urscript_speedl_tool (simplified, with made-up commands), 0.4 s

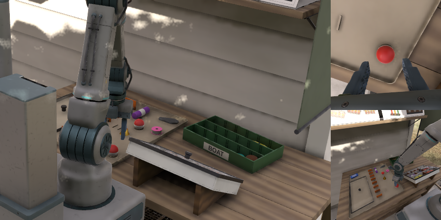R -111 814 1589, 0 100 0, 99 0 -13, 52. Base. Camera 895, 3 41 91, 100 -7 0

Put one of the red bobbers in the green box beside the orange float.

speedl(in_tool([-0.002, -0.002, 0.109, 0.00, 0.00, 0.00]), a=5)
rq_move(135)
set_base([0.000, 0.000, 0.000])
